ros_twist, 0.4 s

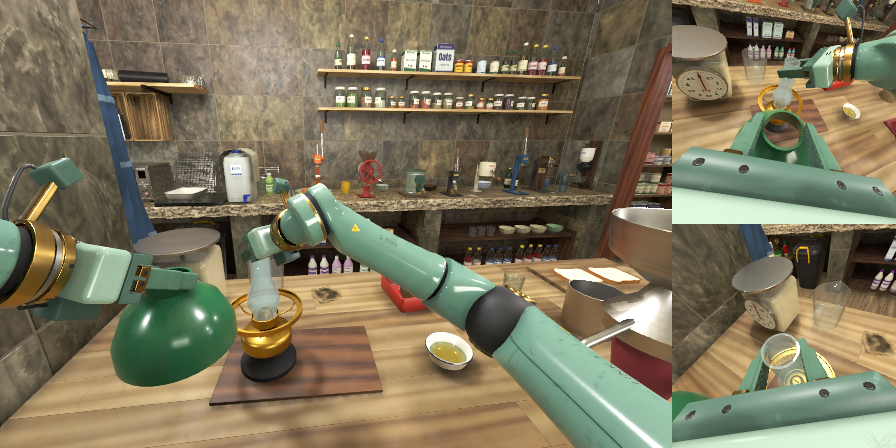R 695 -86 271, 77 35 -54, 41 -91 0, 39. L 540 43 320, 64 -57 -52, -66 -75 0, 56. Base. Head -23 17. Camera 165 -36 489, 88 -37 -30, -39 -92 0

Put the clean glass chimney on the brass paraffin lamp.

right_twist: {linear: {x: -0.004, y: -0.001, z: -0.002}, angular: {x: 0.01, y: -0.02, z: 0.00}}
right_gripper: {position: 0.076}
left_twist: {linear: {x: 0.000, y: 0.000, z: 0.000}, angular: {x: 0.00, y: 0.00, z: 0.00}}
left_gripper: {position: 0.046}
cmd_vel: {linear: {x: 0.000, y: 0.000}, angular: {z: 0.000}}
head: {pan: 0.00, tilt: 0.00}
